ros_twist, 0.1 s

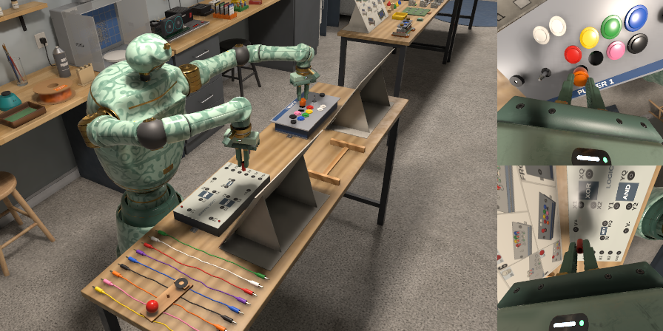R 545 -10 157, -1 1 -100, -96 -28 0, 13. L 430 645 100, -1 0 -100, -57 -82 1, 23. Base. Camera 1314 -1071 1035, -48 68 -56, 83 55 -5

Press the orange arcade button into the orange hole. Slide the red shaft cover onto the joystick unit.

right_twist: {linear: {x: 0.000, y: 0.000, z: 0.000}, angular: {x: 0.00, y: 0.00, z: 0.00}}
right_gripper: {position: 0.000}
left_twist: {linear: {x: 0.000, y: 0.000, z: 0.000}, angular: {x: 0.00, y: 0.00, z: 0.00}}
left_gripper: {position: 0.000}
cmd_vel: {linear: {x: 0.000, y: 0.000}, angular: {z: 0.00}}
